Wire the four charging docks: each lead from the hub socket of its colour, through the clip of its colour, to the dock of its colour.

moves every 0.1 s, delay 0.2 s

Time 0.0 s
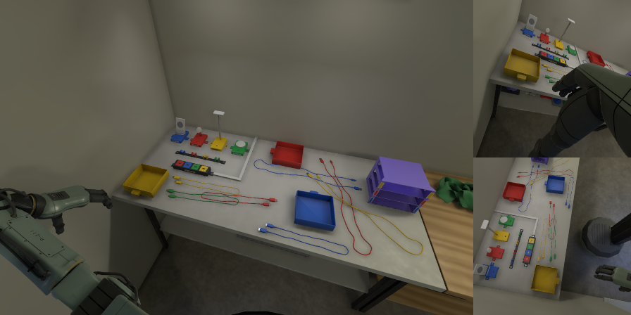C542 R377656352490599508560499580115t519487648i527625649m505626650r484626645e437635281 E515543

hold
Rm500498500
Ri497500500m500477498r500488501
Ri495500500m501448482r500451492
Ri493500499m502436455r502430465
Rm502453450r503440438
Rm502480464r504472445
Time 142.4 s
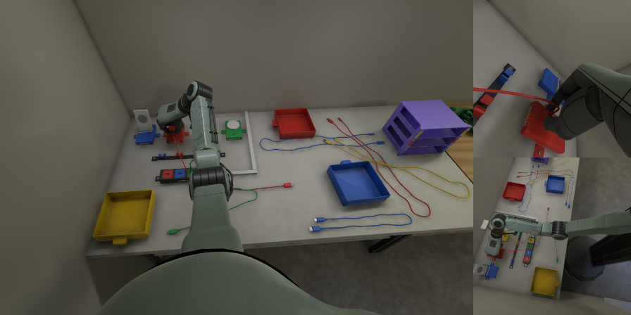C551 R433668419490597523401489504000t518544648i523570650m508554575r486552567e484628326 E483551

R502507500500494499500
R502508501499497500500
R501507502499503500500
R500507501
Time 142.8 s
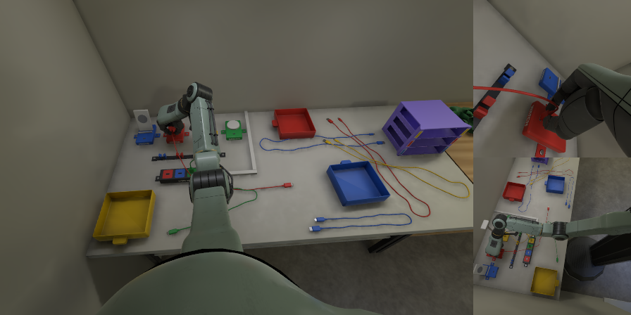C551 R434669419490597523401489502000t518544648i523570650m508554575r486552567e485628326 E483551

hold
R500507499
hold
R500507500
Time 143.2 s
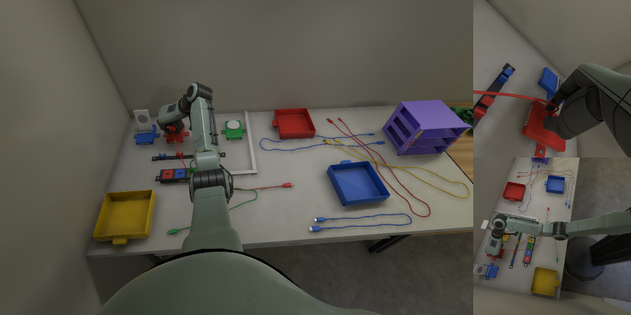C551 R434669419490597523401489505000t518544648i523570650m508554575r486552567e484628326 E483551

Rt507521493
hold
R500505500
R500503500
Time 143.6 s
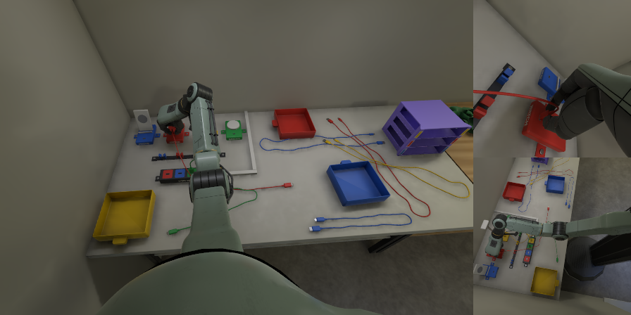C551 R434669419490597523401489505000t519544648i523570650m508554575r486552567e484628326 E483551

R499501500
R499500500
hold
hold
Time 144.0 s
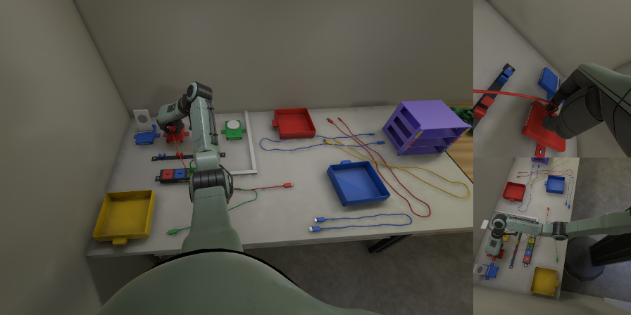C551 R434668419491597523401489505000t519543648i523570650m508554575r486552567e484628325 E483551

R500504500t506514495i501486495
R500507500t506511496i500489496
R500508499500501500500t506514495i501486495
R500508499500502500500t506517494i502484494
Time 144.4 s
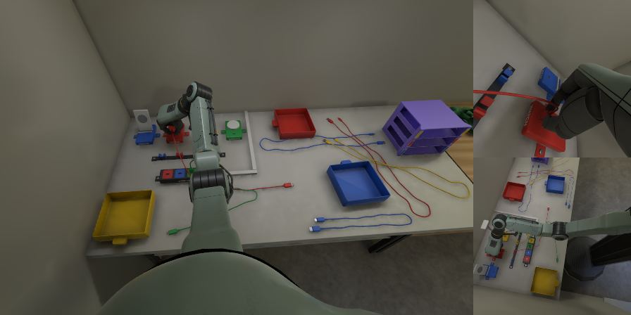C551 R434669419491597523401489505000t520543648i522570650m508554575r486552567e484628326 E483551

R500509500499503500500t506520493i503481493
R500510500t506522492i503479492
R500511499499502499500t507525491i504476490
R500512499499503499500t507526490i504475490
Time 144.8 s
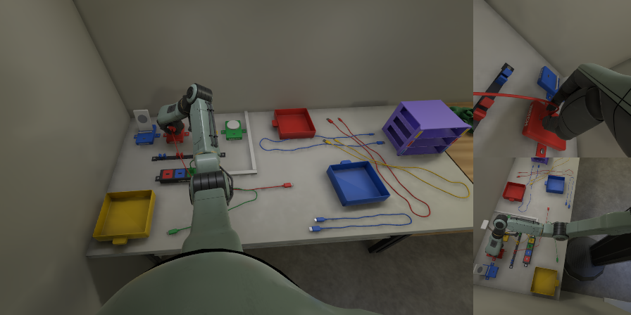C551 R434669419491597524401489508000t519543648i521570650m508554575r486552567e484629325 E483551

R500513499
R500514499
Rt504525491i505474489
hold
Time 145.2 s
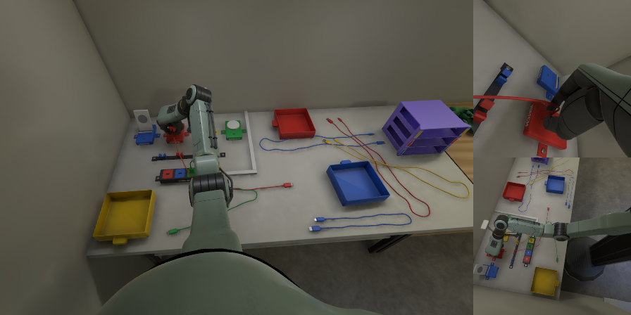C551 R433669419492597524401489511000t518544647i521570650m508554575r486552567e484631324 E483551

hold
hold
R500507500t505518493i504480492
R500503500499499500500t502506498i501493498
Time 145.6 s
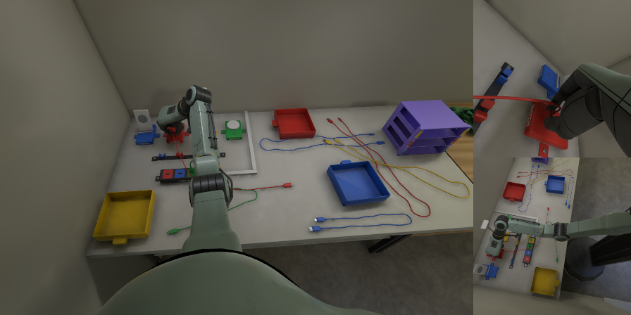C551 R433670419492597524401489511000t516545647i521570650m508554575r486552567e484631324 E483551

R500501500500495500500t500499500i499500500
R500499499500491500500i499501500
R500495499500493500500
R500490498t500500499i500500499
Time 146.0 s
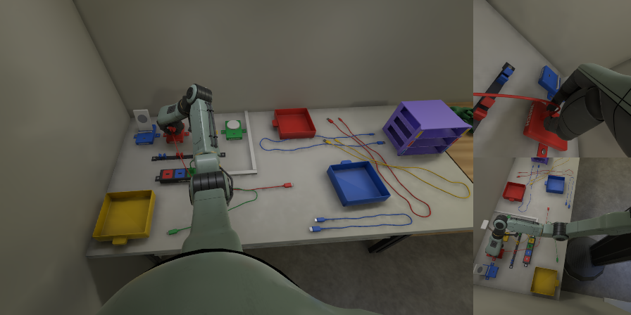C551 R434670418490597523401489504002t516542648i521572650m508554575r486552567e485628325 E483551

R501483496501498499500t500498500i500502500
R502478493503497497500t501494500i499506500m500499503r500498503
R503475491506493496500t502493501i499505500m500499505r500497507
R504475489509490494500m500499510r500497508
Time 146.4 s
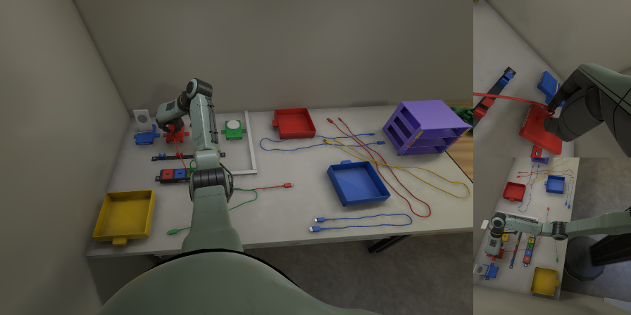C551 R434663417491596525400491499005t516540647i521574650m508553576r486552568e484628325 E483551

R504479490508491494500t502498501i500501500m499501506r500498507
R503485492505493496500m500500503r500500505
R502493496503496498500m500500503r500500504
Rt501500500m500500503
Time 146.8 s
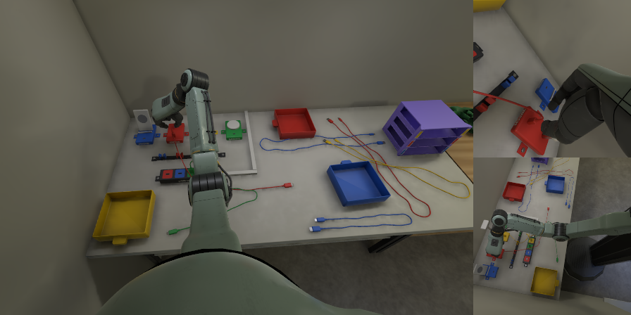C551 R436653413494593535401499485011t519535649i521578650m508553584r486548577e484630324 E483551

R500500500
Rm500500503
R501500498
R505503489501498500500m500500502
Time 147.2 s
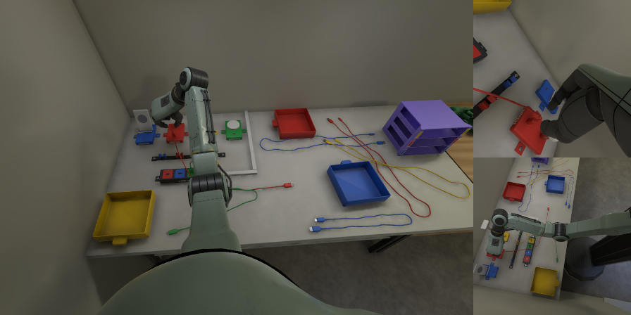C551 R436653413494593536401500484011t519535649i521578650m508553587r486548580e484630324 E483551

R509505477502495501500
R515507465502493502500
R519509456503491502500
R520511453503490502500
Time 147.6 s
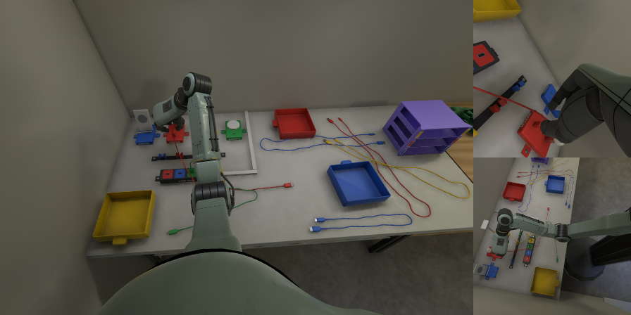C551 R440654403490592538403499478011t519535649i521578650m508553589r486548580e487638317 E483551

R519511454502491502500
R516509462502493502500
R512507472501494502500
R506504485
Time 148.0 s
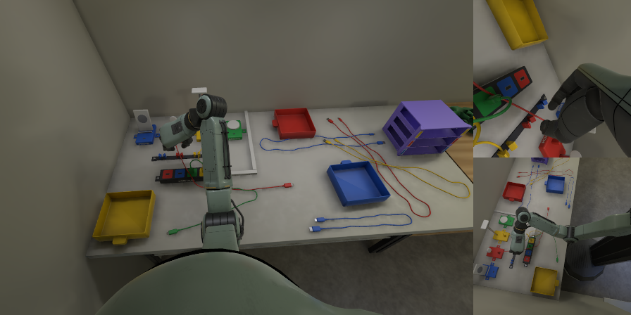C551 R448658384482589542406498465011t519535649i521578650m508553589r486548580e493651303 E483551

R502502496
hold
hold
R499508502
